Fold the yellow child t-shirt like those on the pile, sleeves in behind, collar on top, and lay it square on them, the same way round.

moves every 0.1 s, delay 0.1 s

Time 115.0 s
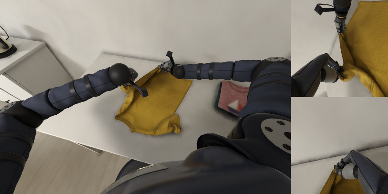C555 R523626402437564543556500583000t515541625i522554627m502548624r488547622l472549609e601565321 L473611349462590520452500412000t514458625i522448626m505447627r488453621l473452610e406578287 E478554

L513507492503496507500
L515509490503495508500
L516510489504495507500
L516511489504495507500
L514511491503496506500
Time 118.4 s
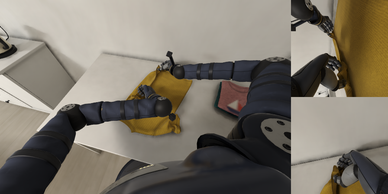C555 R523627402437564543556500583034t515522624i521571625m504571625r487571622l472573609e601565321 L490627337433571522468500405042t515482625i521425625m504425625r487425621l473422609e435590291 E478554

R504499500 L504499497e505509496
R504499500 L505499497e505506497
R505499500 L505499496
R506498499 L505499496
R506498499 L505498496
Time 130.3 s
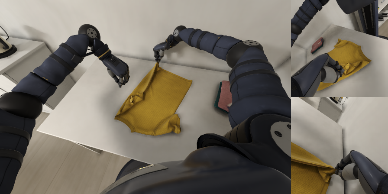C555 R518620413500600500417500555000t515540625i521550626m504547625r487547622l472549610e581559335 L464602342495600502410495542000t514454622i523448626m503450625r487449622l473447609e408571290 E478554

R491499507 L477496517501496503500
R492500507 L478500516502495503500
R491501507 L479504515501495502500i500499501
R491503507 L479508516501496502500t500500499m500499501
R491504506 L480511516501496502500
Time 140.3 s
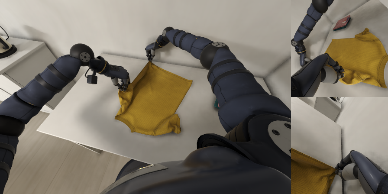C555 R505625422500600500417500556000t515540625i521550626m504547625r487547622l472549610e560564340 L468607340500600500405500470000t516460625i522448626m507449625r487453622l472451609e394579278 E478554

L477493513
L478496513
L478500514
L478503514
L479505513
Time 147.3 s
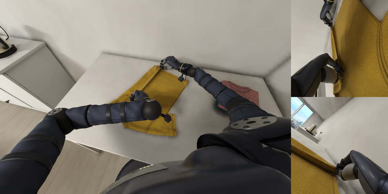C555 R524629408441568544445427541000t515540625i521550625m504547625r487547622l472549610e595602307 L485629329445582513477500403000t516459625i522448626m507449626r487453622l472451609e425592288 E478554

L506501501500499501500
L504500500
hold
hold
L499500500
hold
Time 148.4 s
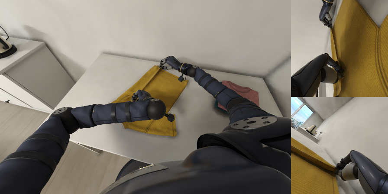C555 R524629408441568544445427541000t515541624i522551626m506549625r487550622l472552610e595602307 L487629329443582512479500402000t516459624i522447626m507448625r487451622l472448609e429592289 E478554

Rt500483501i499516499m499516500r501512500 Lt500517501i499483500m498485501r501491499l501489499
Rt499489501i500508499m500509500l501506499 Lt500511501i499492499m499493500r501494500l501495499
Rm500502499 Lt500503500i500499499
Rt499500500i500499500 Lm500501500
Rt500501500m500499500
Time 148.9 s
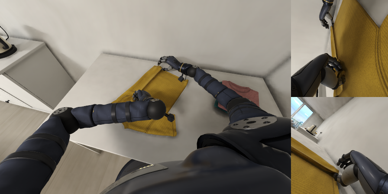C555 R524629408441568544445427541027t515526624i521568625m504568625r488568622l472569609e595602307 L487629329443582512479500402027t515474624i521432625m504432625r488433622l472430609e429592289 E478554

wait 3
R501500499 L501500500
R503500498 L503499499
R505499497e501503495 L505499499
R506499496e502504494 L506498499
R506498495e503502494 L506497498
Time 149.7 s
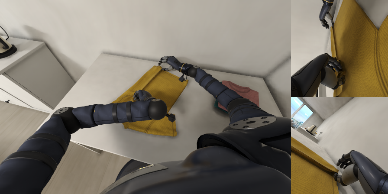C555 R525629407441568544445427541025t515527624i521567625m504567625r488568622l472569609e596602306 L488629329443582512479500402026t515474624i521433625m504433625r488433622l472430609e430592289 E478554

R507497495e504501494 L506496497
R507497495499500499500e507498494 L506495497500501499500
R508495494498500498500e510494496 L507494497499503497500
R509492493497500496500e514488496 L507491496499504496500
R509490493497501495500e518481497 L507489495499505496500
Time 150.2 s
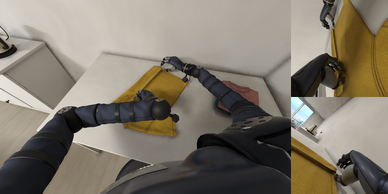C555 R529628404442570543444428542025t515527624i521567625m504567625r488568622l472569609e599602302 L492627328445583513476500403026t515474624i521433625m504433625r488433622l472430609e432592290 E478554

R510489492496501495500 L508487495499506495500
R511489491496500495500 L508486495499506495500
R512489491495500494500 L507485494498507495500e494492503
R512490491494501493500 L507485494496510494500e489485505
R511490491494501492500 L507485494495512493500e484479506
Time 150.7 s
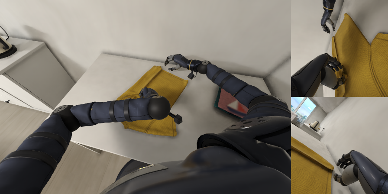C555 R536623400450578538438438548025t515527624i521567625m504567625r488568622l472569609e609589301 L497620325455588517465500406026t515474624i521433625m504433625r488433622l472430609e430589291 E478554

R511491490493501491500 L506486494494514493500e480474506
R513492489492501491500 L505486494493516493500e478470505
R514492489491502491500 L505485494493516493500e479477502
R513493489491502490500 L505485494493516493500
R513493489492501490500 L505486494493516493500
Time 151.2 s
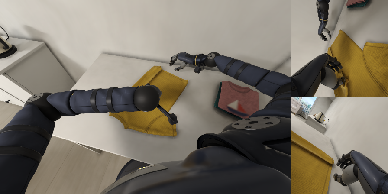C555 R543619393465590527431456557025t515527624i521567625m504567625r488568622l472569609e617570301 L501612322471594516441496420026t515474624i521433625m504433625r488432622l472430609e420576293 E478554

R514494489492501491500 L505486495493515493500
R514495489492501491500 L505486495493514494500
R514495489493502491500 L504485495494514494500
R514496489493502492500 L504485495494514493500
R513496488493501492500 L503487495494513494500
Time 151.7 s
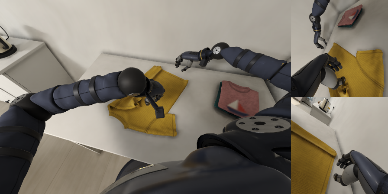C555 R552616387483598514427478564025t515527624i521567625m504567625r488568622l472569609e619562299 L504604318487599510420495441026t515474624i521433625m504433625r488432622l472430609e413575291 E478554

R512496489493501492500 L503488495494512495500
R512497490494501493500 L503488495495512495500
R511498490494501493500 L503489495495511495500
R508499492496501495500 L502492496496508496500
R504499496498500498500 L500496499
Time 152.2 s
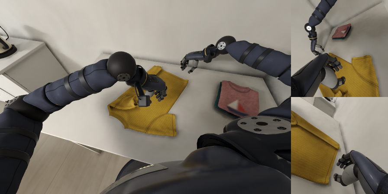C555 R559614380498600502426497568025t515527624i521567625m504567625r488568622l472569609e620559297 L507597315498600502408499462026t515474624i521433625m504433625r488432622l472430609e411575290 E478554

R501500499
L500500500500500500500
hold
R500500500 L504502496500502500500
R500502499 L511506489500504500500
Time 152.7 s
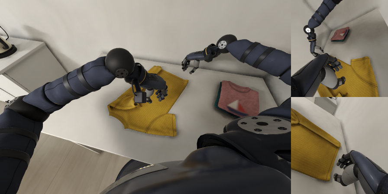C555 R561614379499600500426500568025t515527624i521567625m504567625r488568622l472569609e621558297 L507596315500600500406500465026t515474624i521433625m504433625r488432622l472430609e411576290 E478554

R500504498500499500500 L516510483500505500500
R501505498 L520512479500507500500
R501505498500499500500 L521513478500508500500
R501506498500499500500 L522514478500509500500
R501507498500499500500 L521516478500510500500e514501504
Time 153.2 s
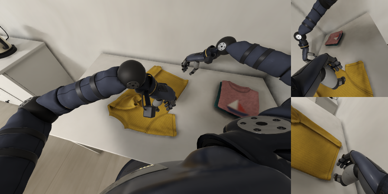C555 R561616379499600500425500567025t515527624i521567625m504567625r488568622l472569609e621558297 L516602306500600500403500476026t515474624i521433625m504433625r488432622l472430609e417579291 E478554

R501507498500499500500 L520517479500510500500e509490506
R501506498500499499500 L518517481500511500500e509485507
R501506498500498499500 L516518484500511500500e510492505
R501507497 L512518487500510499500e509501502
R501507497500499500500 L508517491499510499500e507509499
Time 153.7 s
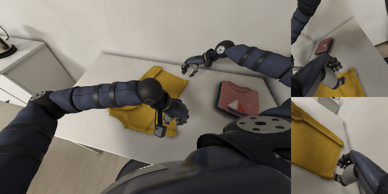C555 R561620378500600500424500565025t515527624i521567625m504567625r488568622l472569609e621558297 L527612295499600500400499496026t515474624i521433625m504433625r488432622l472430609e424576294 E478554

R501507498500499500500 L505517494500509500500
R501506498500499500500 L502517497500506500500
R501506498500499500500 L501516499500503500500
R501505498 L500514500e500512496
R500505498500499500500 L499512500e500514495
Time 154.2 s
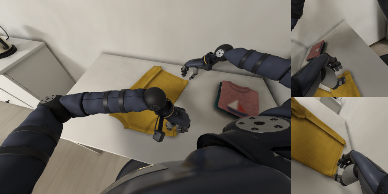C555 R562624376500600500422500563025t515527624i521567625m504567625r488568622l472569609e621558296 L529621292500600500400500509026t515474624i521433625m504433625r488432622l472430609e427581294 E478554

R500504498 L499511500
R500503499500499500500 L500508500
hold
hold
hold
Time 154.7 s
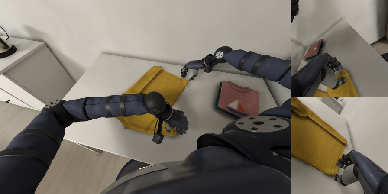C555 R562626376500600500421500562025t515527624i521567625m504567625r488568622l472569609e621559296 L529626292500600500400500509026t515474624i521433625m504433625r488432622l472430609e427585292 E478554

R503499499 L498499500500501500500
R505499499 L497500501
R504501499
R502503499 L499502500
R501509500501500500500 L499508500
R501514500 L499514500
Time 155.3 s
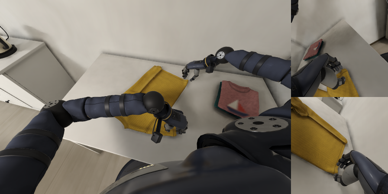C555 R564626375500600500421500562025t515527624i521567625m504567625r488568622l472569609e621558296 L528626292500600500401500510026t515474624i521433625m504433625r488432622l472430609e426585292 E478554

R500510499 L500511500
R500503500
R500500500
hold
hold
R500502500 L500501500
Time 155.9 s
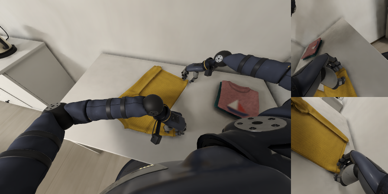C555 R564630376500600501421500562025t515527624i521567625m504567625r488568622l472569609e621559296 L528630292500600500401500510026t515474624i521433625m504433625r488432622l472430609e426587291 E478554

R500503500 L500503500
R500504500 L499504500
R500503500 L499504500
R499503500 L500503500
R499503500 L500503500
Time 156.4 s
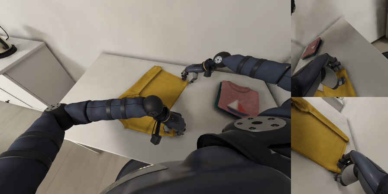C555 R564632376500600501421500562025t515527624i521567625m504567625r488568622l472569609e621559296 L528632292500600500401500510026t515474624i521433625m504433625r488432622l472430609e426588290 E478554

R500502500 L500503499
R500502500 L500503499e500510495
R500503500 L500503500e500514493
R500503499 L499503500e500510495
R500503499m500501500 L499504500500500500500m500499500e500506497
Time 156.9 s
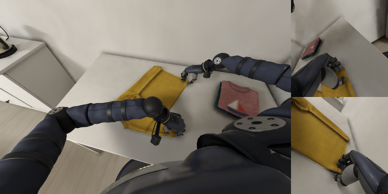C555 R564634376500600501421500562025t515527624i521567625m504567625r488568622l472569609e621560297 L529633293500600500401500510026t515474624i521433625m504433625r488432622l472430609e426592289 E478554

R500504500 L500505500
R500500500 L500500500
Ri500501501m500501501
hold
Rm500501501
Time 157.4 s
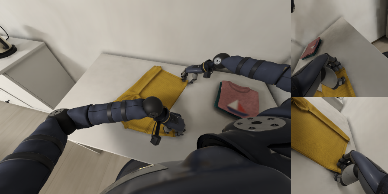C555 R564633376500600501421500562025t515527624i521567625m504567625r488568622l472569609e621560297 L528633292500600500401500510026t515474624i521433625m504433625r488432622l472430609e426593288 E478554

Ri500501500
Lm500499501
R500502500 Li499499500
R500503500 L499501500
R500504500 L500502500t500500501
hold
R500505499m499502501 L500502501m501499501
R500505499499500500500i500502501 Li501500501
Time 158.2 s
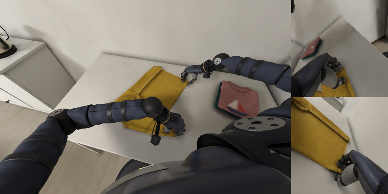C555 R564634376500600501421499562025t515527624i521566625m504567625r488568622l472569609e621560297 L529633293500600500401500510026t515474625i520432625m504433625r488432622l472430609e426593288 E478554

hold
Lm500499500
Ri501503500m500503501 Lt500500499
hold
Li500500499
hold
Rm500503501 Lm499499500
R500505500t500505500i500497501m500496501r500494500l500495500 L499502500t500496500i500504500m499504500r500505500l500505500
R499505501m500496500 L498502500
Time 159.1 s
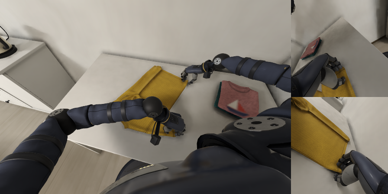C555 R564634376500600501422499562025t515527624i521567625m504567625r488567622l472569609e621560297 L529633293500600500401500510026t515474624i521433625m504433625r488433622l472430609e426593288 E478554

R499505501t500505500i500496500m500495500r500494500l500495500 L497502501t500496500i500504500m500505500r500505500l500505500
R499505501t500504500i500495500m500495500r500494500l500495500 L497502501t500496500i500504500m500505500r500505500l500505500
R499505500t500504500i500495500r500494500l500495500 L497502501i500504500m500504500r500505500l500505500
R499505500t500504500i500496500m500496500r500494499l500495500 L497503501t500497500i500504500m500504500r500505500l500505500
R499505500t500505500i500495500m500496500r500494499l501495500 L497502501t500496500i500505500m500504500r500506500l500505500
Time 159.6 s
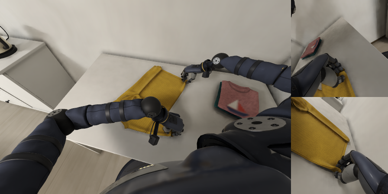C555 R563634377499600501422499562010t515534624i521559625m504559625r488557622l472560609e620561298 L527633293500600500401500510012t515467624i521440625m504441625r488442622l472439609e425593288 E478554

R499505501t500505500i500495500m500496500r500495500l501495500 L497502501i500505500m500504500r500506500l501505500
R499505501t500505500i500495500m500496501r500496500l500495500 L497503502t500496500i500505500m500504500r500506500l501505500
R500504501t500506500i500495500m500496501r500495500l500495500 L497503502t500496500i500505500m500504500r500506500l500505500
R500504500t500507500i500495500m500495501l500495500 L497503501t500496500i500505500m500505500r500505500l500505500
R500505500t500508499i500494499m500494500l500496500 Lt500496500i500506499m500505500l500505500
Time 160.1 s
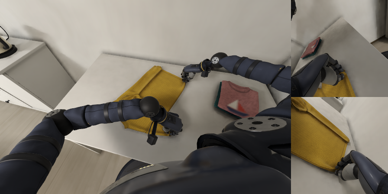C555 R562633378500600501422499562000t515538626i521553626m504553626r488549622l472552609e620562299 L526633293501600500401501510001t515463624i521446626m504446625r487451622l472447609e424593288 E478554

Rt501510497m500497499 Lt500494500i500506499m500505500
Rt503527489i498486494m501493496 Lt500495500i500506499m501506500
Rt505542479i497479490m501490494 Lt501483494i499510496m501505498
R501504500t507547474i498475487m501488493 Lt503467485i497519492m501510495
Lt506454474i496525487m501513492
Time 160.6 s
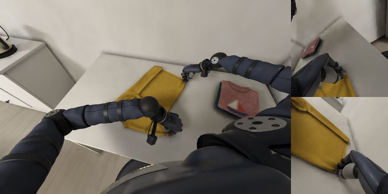C555 R562633378500600501421499562000t514541625i521551626m503550625r488547622l472549609e620562299 L526633293501600500401501510000t515463626i522449626m504450626r487453622l472451609e424593288 E478554

L499503501
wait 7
R501504499
hold
hold
hold
hold
hold
hold
R501503500 L499498501
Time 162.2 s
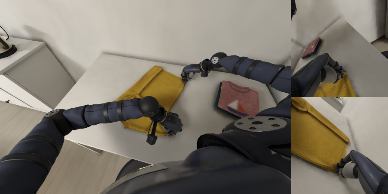C555 R562633378500600501421499562000t515542625i522551626m508552626r488547622l472549609e620562299 L526633293500600500401500510000t516461625i522448626m505451626r487453622l472451609e424593288 E478554

R501501500 L498493502
R500499500 L497489503500501500500i496527486
R500497500 L496486503
R499496500499501500500 L496485503
R498495501 L495485504500501500500
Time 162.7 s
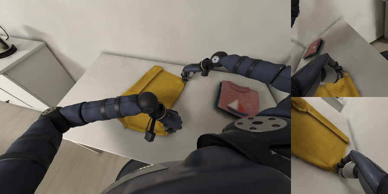C555 R562632377500600500422500562000t515542625i522551626m508552626r488547622l472549609e620562298 L524628294500600500401500511000t516461625i522448626m505452625r487453622l472451609e422590288 E478554

R498495501 L494485505
R498495501499500499500 L493485506499502500500
R497494502 L491485507499503498500
R496494503498500498500 L488484508500503497500
R495494504498500497500 L486485509500503497500
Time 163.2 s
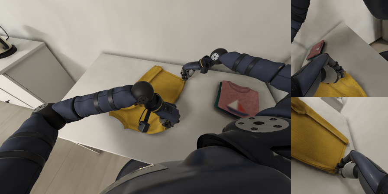C555 R561630378501600498422502562000t515542625i522551626m508552626r488547622l472549609e619563299 L520619297502600499401502515000t516461625i522448626m505452625r487453622l472451609e420586290 E478554

R493494505498500497500 L485485511499504496500
R493495506497500497500 L483487513499504496500
R493496506497500497500 L482489513499504496500
R493497505498500496500 L482491513498505495500
R492497506498500496500 L481492514498505494500
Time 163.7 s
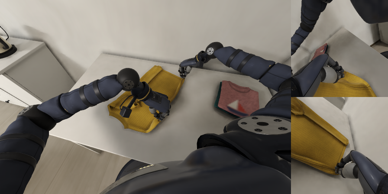C555 R557627381507600493422510562000t515543625i522551626m508552626r488547622l472549609e616567304 L511612304510599498403510522000t516461625i522448626m505452625r487453622l472451609e412585287 E478554

R491497506497500496500 L480493515498505494500
R491498506497500496500t506543475 L479495515498505494500
R492499507497500496500 L479496516498506493500
R491499506497500496500 L479498516498506493500
R491500506497500496500 L480500515497506493500
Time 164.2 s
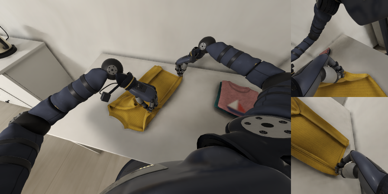C555 R553626384515598488423519561000t515543625i522551626m508552626r488547622l472549609e610572310 L500608312522597492408523532000t516461625i522448626m505452625r487453622l472451609e407587283 E478554

R492501506497500496500 L480502515496506493500
R493501506497500496500 L480505515496506493500
R492502505496500496500 L480507515497506493500e501504498
R492503505496500496500 L481509515497505493500e502502500
R493503505497500496500 L482509514496505493500
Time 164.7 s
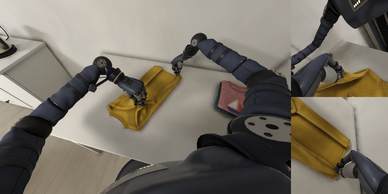C555 R549626387522596481425529560000t515543625i522552626m508552626r488547622l472549609e602575317 L490611320534592483417538540000t516461625i522448626m505452625r487453622l472451609e406591281 E478554

R494503504498500496500 L484509513496505493500
R494503504498500496500 L485510512497505493500
R495503503497500496500 L486511511497505494500
R495503503497499496500 L487511510497504495500
R496504503498499497500 L488511509497503496500
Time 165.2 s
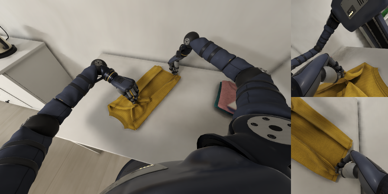C555 R546628389529593476428538558000t515543625i522552626m508552626r488547622l472549609e595577323 L481616326544585473427552544000t516461625i522448626m505452625r487453622l472451609e411592283 E478554

R496504503498500497500 L489512509497503496500
R496503503498500497500 L491512509497504496500
R496504503498500497500 L491512508498503497500
R498504502498500497500 L492512507498503497500
R497504501498500498500 L493512506498503497500e517490510
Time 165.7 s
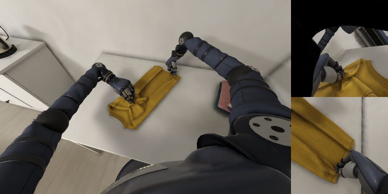C555 R544630391534590472430544556000t515543625i522552626m508552626r488547622l472549609e589578326 L476622331549580466434560545000t516461625i522447626m505452625r487453622l472451609e418591286 E478554

R497503501499500498500 L494511505498502497500e518489510
R498503501499500498500 L494509504498502498500e520489509
hold
hold
hold
